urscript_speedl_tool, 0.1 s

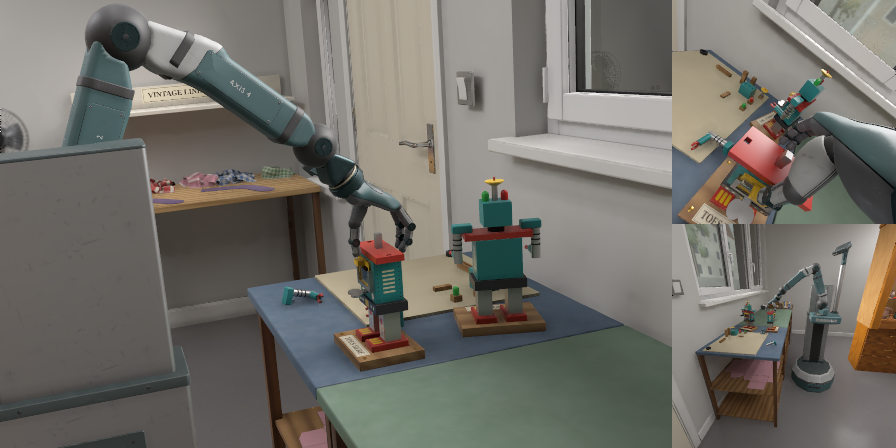R 50 357 1372, -4 99 13, 96 0 26, 69, tips 15 5 124, 24 88 125, 7 89 126. Base. Camera 557, -2 22 98, 100 8 0

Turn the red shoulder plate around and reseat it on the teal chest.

speedl(in_tool([0.000, 0.000, 0.000, 0.00, 0.00, 0.00]), a=5)
rq_move(72)
set_thumb([0.000, 0.000, 0.000])
set_index([0.000, 0.000, 0.000])
set_middle([0.000, 0.000, 0.000])
set_base([0.000, 0.000, 0.00])
